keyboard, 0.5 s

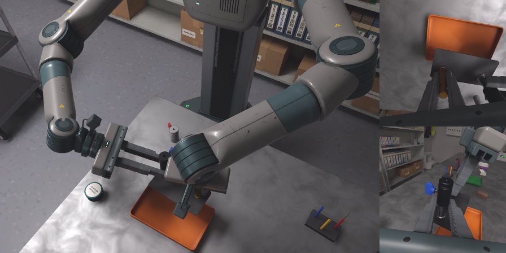R -63 718 403, 93 33 -16, -18 2 -98, 27. L 26 736 352, 6 97 24, -98 0 21, 16. Camera 842, 0 80 60, 100 0 0

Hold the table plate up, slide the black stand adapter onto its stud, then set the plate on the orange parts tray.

R> f12 x27 L> x16
